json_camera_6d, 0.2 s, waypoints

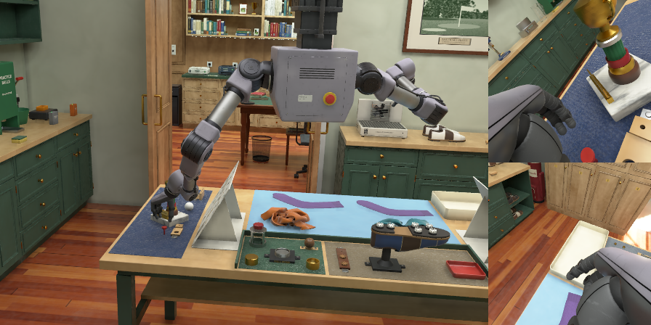R 769 -261 2392, -30 73 61, 94 32 8, 63, tips 15 -7 124, 25 99 126, 5 44 74, -11 40 66, -27 38 59. L -343 235 2142, -4 96 28, 81 19 -55, 48, tips 15 -15 124, 23 -78 125, 5 -78 125, -11 -40 66, -27 -38 60. Base. Camera 906, 3 -96 -27
{"right": {"position": [0.769, -0.261, 2.392], "rotation": [0.137, -0.601, 0.787, 0.943, 0.321, 0.081], "gripper": 0.063, "thumb": [0.015, -0.007, 0.124], "index": [0.025, 0.099, 0.126], "middle": [0.005, 0.044, 0.074], "ring": [-0.011, 0.040, 0.066], "little": [-0.027, 0.038, 0.059]}, "left": {"position": [-0.343, 0.235, 2.142], "rotation": [0.581, -0.203, 0.788, 0.813, 0.189, -0.551], "gripper": 0.048, "thumb": [0.015, -0.015, 0.124], "index": [0.023, -0.078, 0.125], "middle": [0.005, -0.078, 0.125], "ring": [-0.011, -0.040, 0.066], "little": [-0.027, -0.038, 0.060]}, "base": [0.000, 0.000, 0.000]}

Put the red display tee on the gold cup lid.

{"right": {"position": [0.768, -0.260, 2.392], "rotation": [0.137, -0.601, 0.788, 0.943, 0.322, 0.082], "gripper": 0.063, "thumb": [0.015, -0.006, 0.124], "index": [0.025, 0.100, 0.126], "middle": [0.005, 0.043, 0.075], "ring": [-0.011, 0.040, 0.066], "little": [-0.027, 0.037, 0.059]}, "left": {"position": [-0.343, 0.245, 2.144], "rotation": [0.577, -0.207, 0.790, 0.816, 0.188, -0.547], "gripper": 0.048, "thumb": [0.015, -0.015, 0.124], "index": [0.023, -0.078, 0.125], "middle": [0.005, -0.078, 0.125], "ring": [-0.011, -0.040, 0.066], "little": [-0.027, -0.038, 0.059]}, "base": [0.000, 0.000, 0.000]}
